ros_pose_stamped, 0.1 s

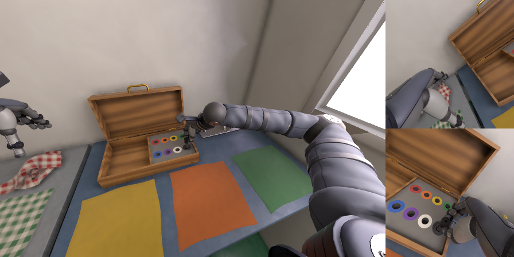R 540 -160 92, 4 19 -98, 100 -2 3, 7, tips 15 34 124, 24 63 126, 6 48 123, -10 43 56, -22 42 51. L 520 279 255, 0 0 -100, -100 0 0, 96, tips 15 12 123, 21 -106 124, 4 -106 125, -13 -107 122, -28 -104 102. Base. Head -20 37. Camera 132 -30 480, 75 -27 -61, -34 -94 0
right_pose: {position: {x: 0.5404, y: -0.1601, z: 0.0920}, orientation: {x: -0.709, y: -0.698, z: -0.080, w: 0.055}}
right_gripper: {position: 0.0067}
right_thumb: {thumb_x: 0.0146, thumb_y: 0.0339, thumb_z: 0.1243}
right_index: {index_x: 0.0236, index_y: 0.0635, index_z: 0.1256}
right_middle: {middle_x: 0.0062, middle_y: 0.0477, middle_z: 0.1233}
right_ring: {ring_x: -0.0098, ring_y: 0.0431, ring_z: 0.0559}
right_little: {little_x: -0.0222, little_y: 0.0420, little_z: 0.0509}
left_pose: {position: {x: 0.5196, y: 0.2793, z: 0.2550}, orientation: {x: -0.707, y: 0.707, z: 0.000, w: 0.000}}
left_gripper: {position: 0.0960}
left_thumb: {thumb_x: 0.0151, thumb_y: 0.0120, thumb_z: 0.1231}
left_index: {index_x: 0.0211, index_y: -0.1057, index_z: 0.1242}
left_middle: {middle_x: 0.0040, middle_y: -0.1063, middle_z: 0.1253}
left_ring: {ring_x: -0.0125, ring_y: -0.1069, ring_z: 0.1216}
left_little: {little_x: -0.0282, little_y: -0.1044, little_z: 0.1022}
base: {forward: 0.0000, left: 0.0000, turn_left: 0.000}
head: {pan: -0.350, tilt: 0.650}

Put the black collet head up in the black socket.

right_pose: {position: {x: 0.5405, y: -0.1606, z: 0.0913}, orientation: {x: -0.709, y: -0.699, z: -0.083, w: 0.053}}
right_gripper: {position: 0.0000}
right_thumb: {thumb_x: 0.0179, thumb_y: 0.0439, thumb_z: 0.1213}
right_index: {index_x: 0.0220, index_y: 0.0534, index_z: 0.1225}
right_middle: {middle_x: 0.0063, middle_y: 0.0473, middle_z: 0.1229}
right_ring: {ring_x: -0.0099, ring_y: 0.0432, ring_z: 0.0556}
right_little: {little_x: -0.0218, little_y: 0.0420, little_z: 0.0510}
left_pose: {position: {x: 0.5196, y: 0.2794, z: 0.2550}, orientation: {x: -0.707, y: 0.707, z: 0.000, w: 0.000}}
left_thumb: {thumb_x: 0.0150, thumb_y: 0.0120, thumb_z: 0.1231}
left_index: {index_x: 0.0211, index_y: -0.1056, index_z: 0.1242}
left_middle: {middle_x: 0.0040, middle_y: -0.1062, middle_z: 0.1253}
base: {forward: -0.0002, left: 0.0000, turn_left: 0.000}
